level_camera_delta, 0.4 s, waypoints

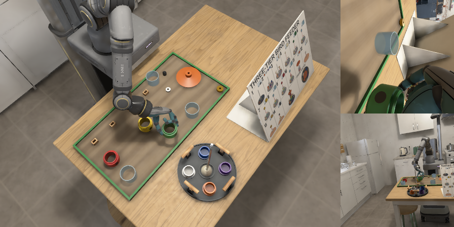R -63 909 422, 32 77 -56, 87 0 49, 36, tips 13 6 105, 13 71 106, 6 37 56. Base. Camera 1001, -6 88 47, 100 7 0

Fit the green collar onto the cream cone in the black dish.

R536400445500500500485t501508500i500493500m500500498 B500500500
